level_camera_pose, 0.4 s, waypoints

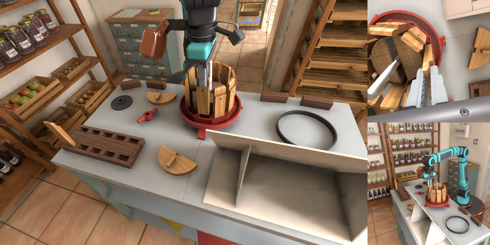R 26 298 429, 0 100 0, -32 0 -95, 8. Camera 508, -8 74 67, 99 10 0
R507574357500600500468500405008

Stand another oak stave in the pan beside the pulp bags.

R507580357500600500468500405000
